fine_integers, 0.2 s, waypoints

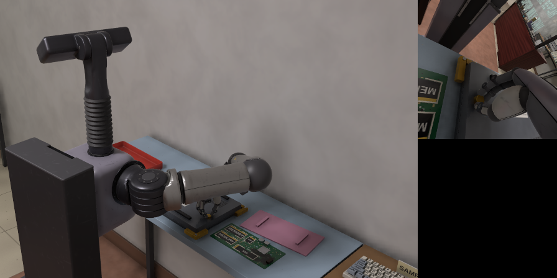R 420 -75 43, 1 0 -100, -77 64 0, 9, tips 12 28 104, 20 49 105, 5 50 105, -9 36 46. Base. Camera -711 -957 991, 71 56 -43, 63 -78 3
41962,-7454,4260,-13381,28363,-15,888,1151,2814,10377,1998,4931,10457,488,4991,10456,-854,3649,4645,0,0,0

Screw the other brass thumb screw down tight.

42025,-7430,4207,-12234,28884,-13,0,2020,4549,9749,1843,4181,10178,452,4009,9967,-850,3575,4713,5,-50,2
